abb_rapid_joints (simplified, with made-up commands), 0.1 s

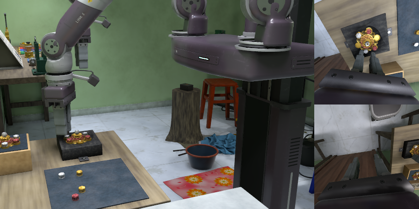R joints 20 23 17 110 0 29 -20, 399 -311 993, 1 0 -100, 0 100 0, 45. L joints -28 59 23 56 0 43 -1, 509 -50 862, -1 0 -100, 48 88 0, 21. Torso joints 769. Base. Camera 631 869 1180, -38 -88 -27, -92 40 0
T_ROB_R: MoveAbsJ [19.8,23.3,17.4,109.6,0.1,29.2,-19.8], v10, fine, tool0;
T_ROB_R: g_MoveTo 44.7;
T_ROB_L: MoveAbsJ [-27.9,59.2,22.5,55.6,0.2,42.9,-1.1], v10, fine, tool0;
T_ROB_L: g_MoveTo 20.6;
Set_torso [768.8];
Set_base [0.0,0.0,0.0];

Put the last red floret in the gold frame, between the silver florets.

T_ROB_R: MoveAbsJ [19.7,23.3,17.4,109.6,0.0,29.2,-19.7], v10, fine, tool0;
T_ROB_L: MoveAbsJ [-24.6,54.7,24.2,59.5,0.1,41.9,-7.8], v200, fine, tool0;
Set_base [-0.2,0.1,0.0];
